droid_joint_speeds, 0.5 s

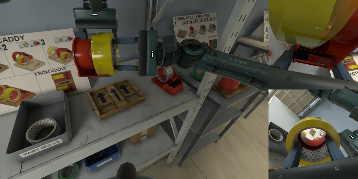R joints 83 44 -77 112 -25 23 -130, 425 42 277, 3 100 0, 42 -1 91, 53. L joints 119 15 -100 64 119 -104 49, 507 83 250, -8 2 -100, 1 100 2, 75. Torso joints 368. Base. Head -3 40. Camera 114 -4 415, 76 -4 -64, -5 -100 0

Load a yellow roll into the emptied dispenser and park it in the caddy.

[0.04, -0.11, -0.06, -0.04, 0.01, -0.08, -0.02, 0.44, 0.00, 0.00, 0.00, 0.00, 0.00, 0.00, 0.00, 0.45, 0.000, 0.000, 0.000, 0.000, 0.00, 0.00]
